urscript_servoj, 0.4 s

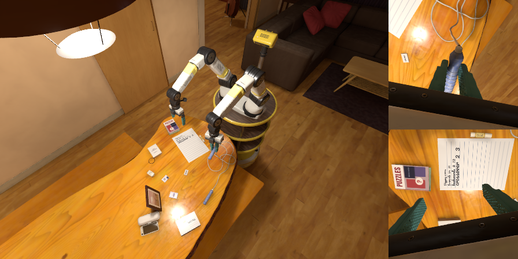R joints -4 29 -7 89 -6 61 0, 633 -200 1020, 0 0 -100, 0 100 0, 110. L joints -10 29 -8 90 -16 58 25, 652 187 1032, 9 14 -99, -25 96 12, 22. Camera 1167 581 2104, -40 -46 -79, -70 71 -6
servoj([-0.0612, 0.5118, -0.1235, 1.5551, -0.1134, 1.0733, 0.0068]) # right
rq_move(0) # right
servoj([-0.1677, 0.5012, -0.1402, 1.5741, -0.2873, 1.0048, 0.4328]) # left
rq_move(203) # left

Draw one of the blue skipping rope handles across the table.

servoj([-0.0615, 0.5120, -0.1235, 1.5556, -0.1138, 1.0711, 0.0071]) # right
servoj([-0.2610, 0.2736, -0.1270, 1.6271, -0.4088, 1.1428, 0.3594]) # left
rq_move(255) # left
